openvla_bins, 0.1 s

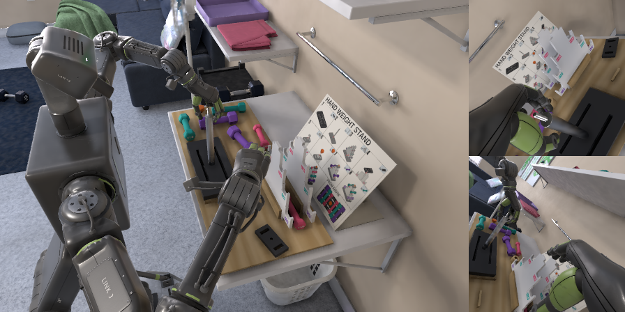R 31 48 850, 10 36 93, 17 -92 34, 96, tips 15 -12 123, 21 106 124, 4 106 125, -13 107 122, -28 104 102. L -93 -136 1207, 0 75 66, -99 -9 11, 36, tips 14 -21 124, 24 -73 125, 6 -72 126, -10 -41 66, -21 -40 59. Base. Camera 953, -1 -75 -66

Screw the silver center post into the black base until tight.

128 128 128 128 128 128 255 128 128 128 128 128 128 128 128 128 128 128 128 128 128 128 128 128 128 128 102 105 97 128 128 128 128 128 128 128 128 128 128 128 128 128 128 128 128 128 128
